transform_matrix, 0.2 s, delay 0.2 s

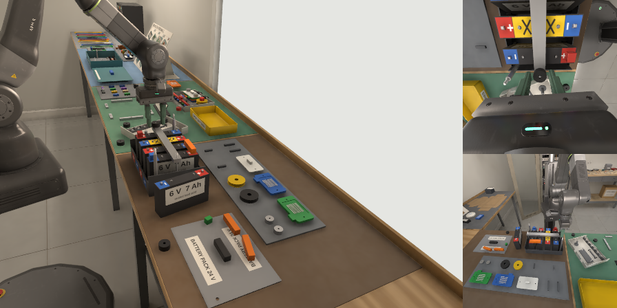R 480 -93 979, 0 0 -100, -98 19 0, 37. Base. Camera -27 -1010 1433, 60 64 -48, 75 -66 8
matrix: -0.192 -0.981 0.001 0.480 -0.981 0.192 -0.002 -0.093 0.002 -0.002 -1.000 0.979; gripper: 0.037
base: 0.000 0.000 0.000

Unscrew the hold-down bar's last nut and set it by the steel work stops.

matrix: -0.920 -0.393 0.006 0.480 -0.393 0.920 0.000 -0.093 -0.005 -0.002 -1.000 0.978
